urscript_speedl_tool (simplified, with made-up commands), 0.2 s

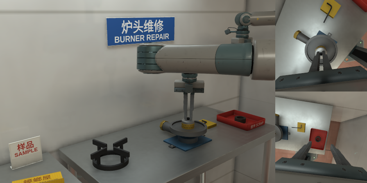R 544 271 1540, 0 100 0, 79 0 61, 84. L 224 437 1254, 0 100 0, 98 0 -20, 12. Base. Camera 559, 0 24 97, 100 2 0

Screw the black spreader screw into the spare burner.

right: speedl(in_tool([0.000, 0.000, 0.000, 0.00, 0.00, 0.00]), a=5)
right: rq_move(89)
left: speedl(in_tool([0.001, 0.002, 0.000, 0.00, 0.00, 0.05]), a=5)
left: rq_move(254)
set_base([0.000, 0.000, 0.00])
